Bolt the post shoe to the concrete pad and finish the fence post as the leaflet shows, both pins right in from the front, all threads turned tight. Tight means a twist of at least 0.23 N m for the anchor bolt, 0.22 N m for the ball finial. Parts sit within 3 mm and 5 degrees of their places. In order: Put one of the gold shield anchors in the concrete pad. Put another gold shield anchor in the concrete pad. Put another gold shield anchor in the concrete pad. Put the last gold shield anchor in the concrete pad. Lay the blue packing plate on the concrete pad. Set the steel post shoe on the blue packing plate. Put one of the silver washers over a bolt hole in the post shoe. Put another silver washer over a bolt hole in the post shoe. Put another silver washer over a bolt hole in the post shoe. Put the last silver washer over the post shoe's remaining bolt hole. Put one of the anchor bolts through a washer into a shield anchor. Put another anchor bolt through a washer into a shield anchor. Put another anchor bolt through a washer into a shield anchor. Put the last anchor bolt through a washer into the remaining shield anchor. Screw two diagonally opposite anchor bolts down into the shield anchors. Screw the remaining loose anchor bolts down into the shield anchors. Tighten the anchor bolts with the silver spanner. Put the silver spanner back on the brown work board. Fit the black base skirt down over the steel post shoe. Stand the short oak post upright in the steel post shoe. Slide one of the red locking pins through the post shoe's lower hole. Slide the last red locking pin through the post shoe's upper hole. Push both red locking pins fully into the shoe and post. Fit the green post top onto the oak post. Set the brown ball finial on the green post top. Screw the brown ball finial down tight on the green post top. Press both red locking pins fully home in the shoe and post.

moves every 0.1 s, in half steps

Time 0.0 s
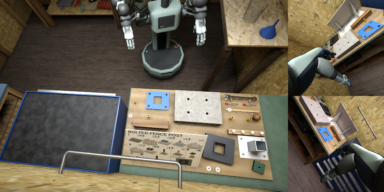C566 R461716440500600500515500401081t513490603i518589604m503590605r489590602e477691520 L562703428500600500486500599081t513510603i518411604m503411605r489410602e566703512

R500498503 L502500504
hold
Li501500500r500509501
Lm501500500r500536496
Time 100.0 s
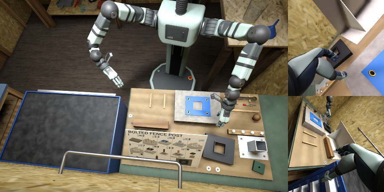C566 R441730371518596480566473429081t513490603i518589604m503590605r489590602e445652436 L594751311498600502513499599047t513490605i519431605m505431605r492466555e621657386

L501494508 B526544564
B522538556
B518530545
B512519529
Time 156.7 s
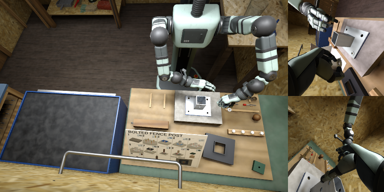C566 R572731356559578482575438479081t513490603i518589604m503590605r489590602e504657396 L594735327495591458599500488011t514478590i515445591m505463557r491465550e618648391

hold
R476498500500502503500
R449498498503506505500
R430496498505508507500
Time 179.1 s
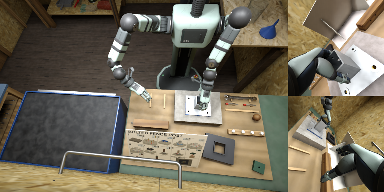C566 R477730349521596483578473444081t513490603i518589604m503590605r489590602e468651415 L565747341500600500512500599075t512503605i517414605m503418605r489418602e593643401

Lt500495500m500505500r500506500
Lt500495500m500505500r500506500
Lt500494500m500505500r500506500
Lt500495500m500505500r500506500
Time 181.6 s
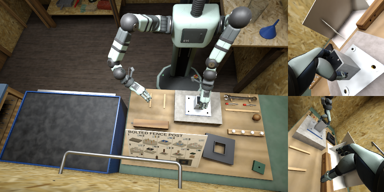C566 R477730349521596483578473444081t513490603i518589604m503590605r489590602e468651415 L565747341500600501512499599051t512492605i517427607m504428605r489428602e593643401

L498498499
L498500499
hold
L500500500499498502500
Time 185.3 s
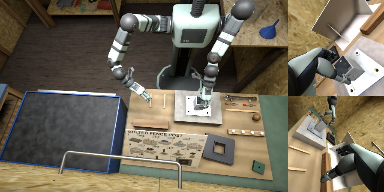C566 R477730349521596483578473444081t513490603i518589604m503590605r489590602e468651415 L565736340499600500510500599079t513507604i518415605m504415605r489414603e595638407

Lt500502499i498498499m500524494r500517499
Lt500503499i496497499m501543477r501540488
Li496497499m501539463r502546467
Lm504521469r502532459
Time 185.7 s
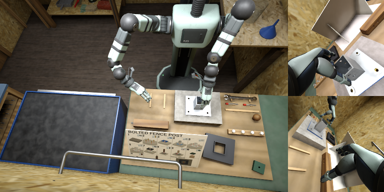C566 R477730349521596483578473444081t513490603i518589604m503590605r489590602e468651415 L565736340499600500510500599061t513509604i514411604m505460576r491461580e595638407

Lt500501500r502512470
Lm500502492
Lt500501500m500501495r500501494
R504498501 L506498500t500498500i500502500r500500496
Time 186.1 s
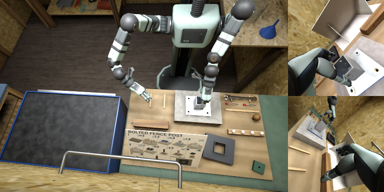C566 R477730349521596483578473444081t513490603i518589604m503590605r489590602e468651415 L565736340499600500510500599060t513510603i513411604m505463564r492467558e595638407

R519502493500498497500 L518492492500496500500t500495501i500505501
R537506482498494493500 L532486478500492500500t500491501i500507501
R554510468495490490500 L551480462500486500500t500489501i500509501
R567514460494488489500 L565480453500482500500t500491500i500510500
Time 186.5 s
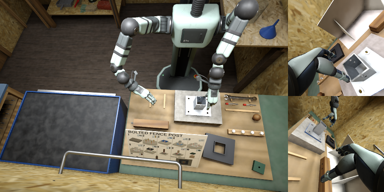C566 R484732345526595482579469448081t513490603i518589604m503590605r489590602e469655412 L571734335500600500504500600048t513502605i513419605m505463563r492467556e599638406

R573516455495488488500 L573480447500480500500t500494499i500510500
R577516453493486486500 L577482445498478499500t500495499i500510500
R580516453492486485500 L577488445498478499500t500493500i500511500
R580516453492488485500 L575496443500478500500t500490500i500505500
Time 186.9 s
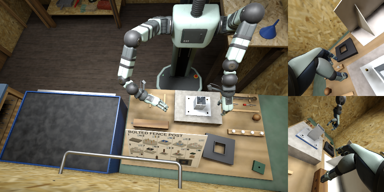C566 R503736332539590481580457459081t513490603i518589604m503590605r489590602e470665402 L589730321500600500486500599030t513492605i513434605m505463563r492467556e604640401

R580518453493488486500 L575510443500478500500t500490500i500505500
R580518453493486486500 L574524445500480500500t500498500i500505500
R579516452492486485500 L567540450497482500500t501486497i502519496m500500498r500499498
R577516453492486485500 L561554457497482500500t500499500i500501500m500500499r500499500
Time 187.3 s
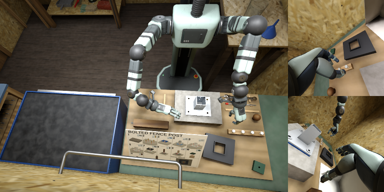C566 R521740320550584481579446470081t513490603i518589604m503590605r489590602e475681392 L604737308500600500471500596013t513480604i514447604m505463562r492466554e608647392

R572516459493488486500 L554566462500484500500t499498500i499499501r500500501
R565512464494490489500 L549570465500486500500t499503501i498492502m500500501
R552508474494492492500 L542566470497488500500
R537506482495494493500 L534556476497490500500t500501500
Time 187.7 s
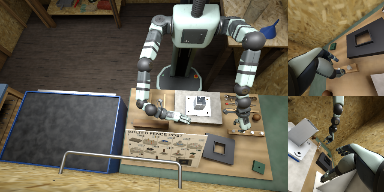C566 R533743312558580482577440478081t513490603i518589604m503590605r489590602e483703387 L614752300500600500461500592019t513483605i512439606m505463562r492466556e611660382

R519502493 L520544489
L508532497500498500500
L502514501
hold
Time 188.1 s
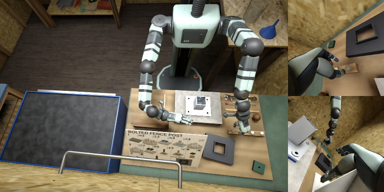C566 R535743311559579482576439479081t513490603i518589604m503590605r489590602e486709387 L616758299500600500460500591019t512483605i512439606m505463562r492466556e612666378

hold
hold
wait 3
R499496510 L497498503
hold
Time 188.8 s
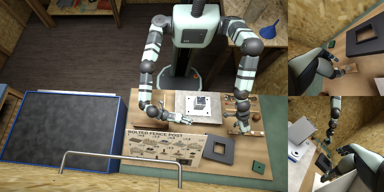C566 R535743311559579482576438479081t513490603i518589604m503590605r489590602e486709387 L616758299500600500460500592019t512483604i512439606m505463562r492466556e611666379

R499498510
hold
R502498507
L500500503
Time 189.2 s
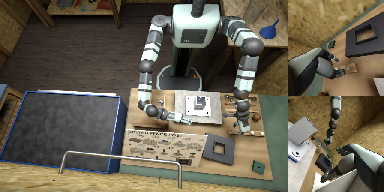C566 R534743312559579482576438479081t513490603i518589604m503590605r489590602e485708387 L616758299500600500460500592019t512483604i512439606m505463562r492466556e611666379

L502514504500496500500
L502530504499494502500
L502536504499496502500
L502534504498496499500
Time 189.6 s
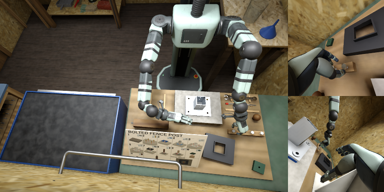C566 R534743312559579482576439479081t513490603i518589604m503590605r489590602e485708387 L616764299499600500457500590019t512483604i512439606m505463562r492466556e611670377

L500530503
L499526502
L500516503
L500506503
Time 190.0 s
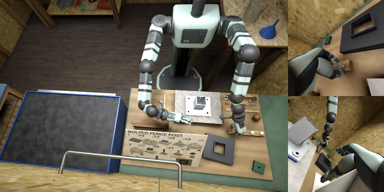C566 R534743312559579482576439479081t513490603i518589604m503590605r489590602e485708387 L616770299500600499456500590019t512483604i512439606m505463562r492466556e610674375

hold
Lt500498500i500503500
Lt500495500i500506500
Lt500495500i500507500
L500498503t500495500i500507500
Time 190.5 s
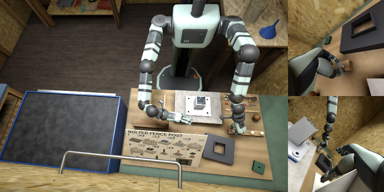C566 R534743312559579482576439479081t513490603i518589604m503590605r489590602e485708387 L616770299500600499456500590013t513479605i512444606m505463562r492466556e610674375

Lt500496500i501507500
Lt500496500i501507500
Lt500496500i501506500
Lt500498499i501505498
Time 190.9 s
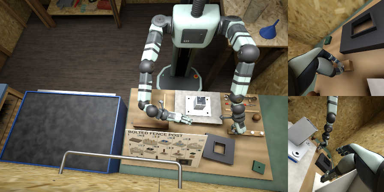C566 R534743312559579482576439479081t513490603i518589604m503590605r489590602e485708387 L616770299500600499456500590007t513476605i513449607m505463562r492466556e610674375

Lt501492498i502511496m500500499r500500498
Lt501486495i502516493m500500497
Lt502484495i503517494r500500497
Li503516494m500500497
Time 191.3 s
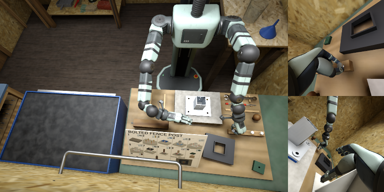C566 R534743312559579482576439479081t513490603i518589604m503590605r489590602e485708387 L616770299500600499456500590005t513475604i513451606m505463560r492466554e610674375

Lt501485495m500500497r500500498
Li501517493r500500498
Lm500500497r500500498
L499496504
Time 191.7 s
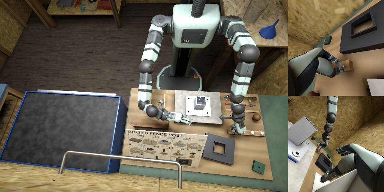C566 R534743312559579482576439479081t513490603i518589604m503590605r489590602e485708387 L616770299500600499456500590005t513475604i513451606m506463557r492466551e610674375

L499482504m500500498r500500498
L500462503m500500498r500500498
L500448503
L499444504t502485495i503516493m500499498r500499498
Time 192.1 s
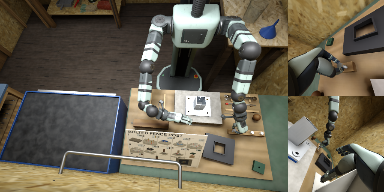C566 R534743312559579482576439479081t513490603i518589604m503590605r489590602e485708387 L616763299500600499456500590005t513475604i513451606m506463554r492466549e610669377

L492448509502506501500
L481454516504514501500
L466464524506522500500
L453474530507530501500i503515494r500499499
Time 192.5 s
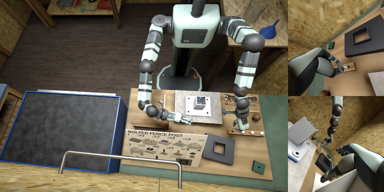C566 R534743312559579482576439479081t513490603i518589604m503590605r489590602e485708387 L612754302500600502465498594006t513475604i513451605m506462553r492465547e611661381

L446480535507534501500
L447482536508534499500
L447482536508534499500
L446482538509534502500
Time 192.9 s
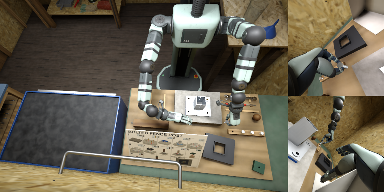C566 R534743312559579482576438479081t513490603i518589604m503590605r489590602e485708387 L600750310501600508491492599006t513475604i515451606m506462553r492464547e609654386

L446482538509534502500
L446482535510534501500
L446482535508534499500
L447482536507534501500
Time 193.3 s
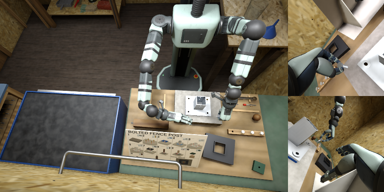C566 R534743312559579482576438479081t513490603i518589604m503590605r489590602e485708387 L590747317503599514513486598006t513475604i515451606m506462553r492464547e608650390

L451486535507530501500
L460494528507526501500t503485496
L470506522504518501500
L483520514502508501500
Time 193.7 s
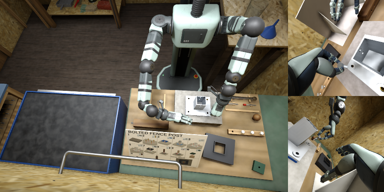C566 R534743312559579482576438479081t513490603i518589604m503590605r489590602e485708387 L579745324507598517535482592006t513475604i515451606m506462553r492464547e606648391

L492528509
L496526507
L498518506
L499504504500500500500
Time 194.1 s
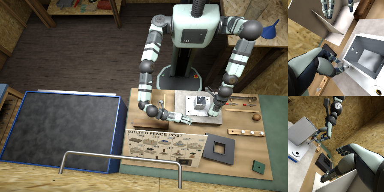C566 R534743312559579482576439479081t513490603i518589604m503590605r489590602e485708387 L578751325506598518536481591006t513475604i515451606m506462553r492464547e605651389

L500498503t503484495
hold
hold
hold
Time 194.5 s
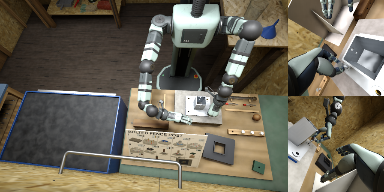C566 R534743312559579482576438479081t513490603i518589604m503590605r489590602e485708387 L577751326507598518536481591006t514475604i515451606m506462553r492464547e605651389

hold
L506502500
L507506498
L504508498
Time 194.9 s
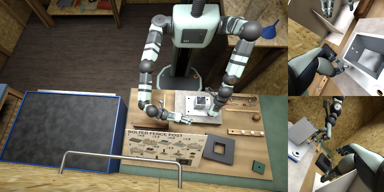C566 R534743312559579482576438479081t513490603i518589604m503590605r489590602e485708387 L578752325507598518536481591006t514475604i515451606m506462553r492464547e605651389

L503508500
L500504500
hold
L498498499
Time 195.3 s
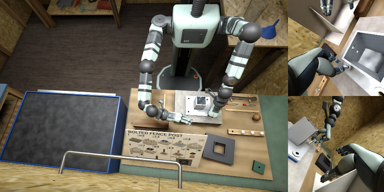C566 R534743312559579482576438479081t513490603i518589604m503590605r489590602e485708387 L578753325507598518536481591006t514475604i515451606m506462553r492464547e605652388

hold
L502500504492500503500
L504498511483500507500
L507498514485500505500
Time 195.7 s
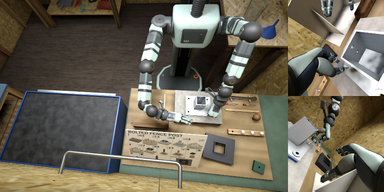C566 R534743312559579482576438479081t513490603i518589604m503590605r489590602e485708387 L578753324505599514536485592006t514475604i515451606m506462553r492464547e606651389

L506500511492500503500
L505502507
L502504504
hold
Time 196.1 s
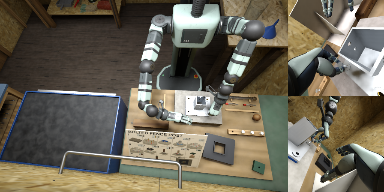C566 R534743312559579482576438479081t513490603i518589604m503590605r489590602e485708387 L579754326502600508537491593006t514475604i515451606m506462553r492464547e607651389

hold
hold
hold
hold
L502502501501500498500
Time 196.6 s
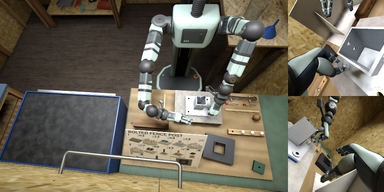C566 R534743312559579482576438479081t513490603i518589604m503590605r489590602e485708387 L579754326503600509537491593006t514475604i515451606m506462553r492464547e607651389

L502506501
L500506503503500500500
L500504503
L500502500
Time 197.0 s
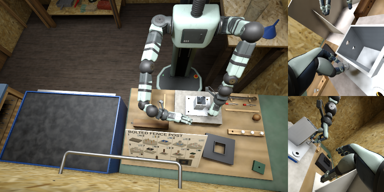C566 R534743312559579482576438479081t513490603i518589604m503590605r489590602e485708387 L579755326503599510537489592006t514475604i515451606m506462553r492464547e607652388

hold
L500498500
hold
L500500503493500502500
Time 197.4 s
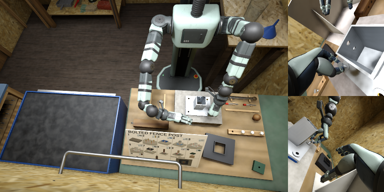C566 R534743312559579482576438479081t513490603i518589604m503590605r489590602e485708387 L579755326503599510537489592006t514475604i515451606m506462553r492464547e607652388

L502500507489500504500
L505498510488500505500
L503500508488500505500
L502502507
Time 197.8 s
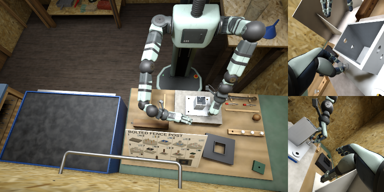C566 R534743312559579482576438479081t513490603i518589604m503590605r489590602e485708387 L579756326500600501537499593006t514475604i515451606m506462553r492464547e608651388

L500502506497500500500
L502502504
L500500503
Lt503484494
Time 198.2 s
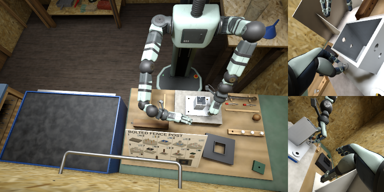C566 R534743312559579482576438479081t513490603i518589604m503590605r489590602e485708387 L579756327500600500537500593006t515475604i515451606m506462553r492464547e608652388

hold
hold
L502506501
L502514501
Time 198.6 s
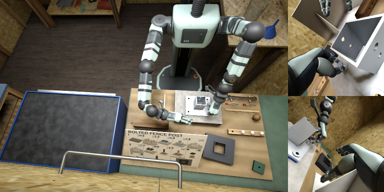C566 R534743312559579482576438479081t513490603i518589604m503590605r489590602e485708387 L579757327500600500537500593006t516475604i515451606m506462553r492464547e608652388

L500516503
L500514503t500489497i500512496
Lt500496499i500504499
Lt500501500i501500500
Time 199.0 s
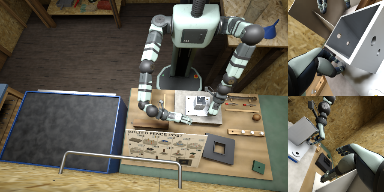C566 R534743312559579482576438479081t513490603i518589604m503590605r489590602e485708387 L579760327500600500537500593007t516476604i514449606m506462553r492464547e608654386

Li501500500
Lt500501500i501500500
Lt500501500i500500499
Lt500503500i500498499
Lt499505500i499492499m500501503r500501502
Lt498505500i499492499m500500505r500502505
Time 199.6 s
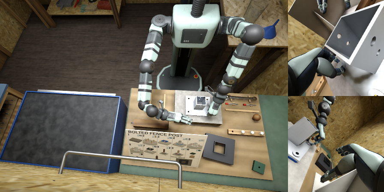C566 R534743312559579482576438479081t513490603i518589604m503590605r489590602e485708387 L579760327500600500537500593011t516478604i515447605m506462553r492464547e608654386

Lt497502500i498495500m500500505r500502505
Lt498500500m500500505r500501505
Lt498498500m500501504r500500504
Li500501500m500501503
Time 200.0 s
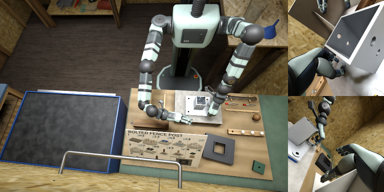C566 R534743312559579482576438479081t513490603i518589604m503590605r489590602e485708387 L579760327500600500537500593016t513481604i513441605m506463560r492467554e608654386

Lr500500502
hold
L502496501m500500501
L505480497
L512464492500498500500t500503500i500498500
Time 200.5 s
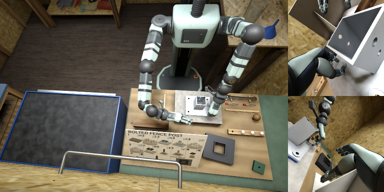C566 R534743312559579482576438479081t513490603i518589604m503590605r489590602e485708387 L580758326500600500537500593014t512480604i513441605m506464562r492467555e608653387

L529466485500492500500i500497500
L545476475500484500500
L563488467500474500500
L574498461500468500500
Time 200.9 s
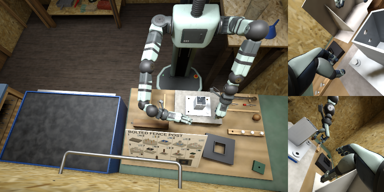C566 R534743312559579482576438479081t513490603i518589604m503590605r489590602e485708387 L589753321500600500525500597019t512482604i513438605m506464562r492467555e612651388

L581504459500466500500
L583504458500464500500
L583502458498464499500
L581504459498464499500
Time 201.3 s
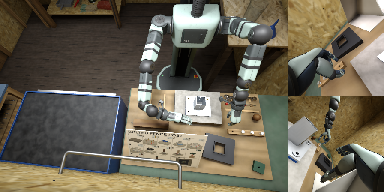C566 R534743312559579482576439479081t513490603i518589604m503590605r489590602e485708387 L605754312499600501502499600019t512482604i513438605m506464562r492467555e616655385

L582504457498464499500
L581504459500466500500
L572502462500468500500
L564504468498472499500
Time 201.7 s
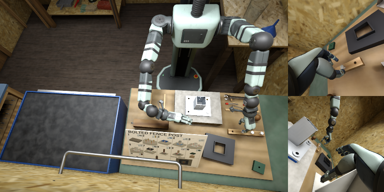C566 R534743312559579482576439479081t513490603i518589604m503590605r489590602e485708387 L624755301499600501472499596019t512482604i513438605m506464562r492467555e620662381

L540512482498482499500
L518518492498492499500
L506512500
hold
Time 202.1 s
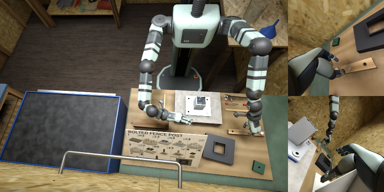C566 R534743312559579482576439479081t513490603i518589604m503590605r489590602e485708387 L630758298500600500464500593019t512482604i513438605m506464562r492467555e621667379

L500498503
hold
hold
L499516502499496502500
L499534502500492503500
